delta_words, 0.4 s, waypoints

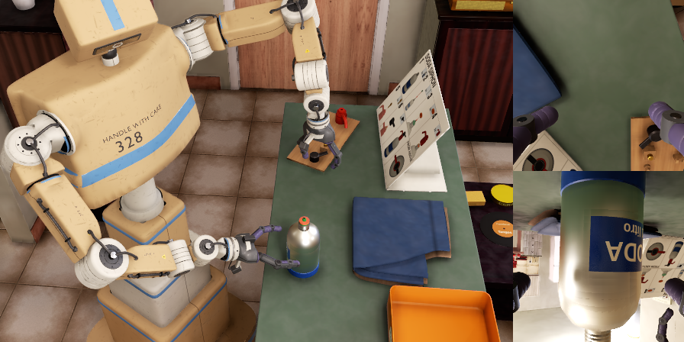R 34 1211 994, 88 34 32, -34 0 94, 110, tips 0 -64 146, 0 63 147. L 143 1123 1231, 9 99 8, -84 3 55, 73, tips 0 49 146, 0 -41 146. Base. Camera 1326, -2 69 73, 100 4 0

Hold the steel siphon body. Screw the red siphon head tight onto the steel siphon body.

R right 20 down 13 away 8 tipaway 0 open 1t500499500i500500500 L right 39 down 25 away 148 tipaway 6 ccw 7 tipright 2 close 2t500495500i500496500 B500500500
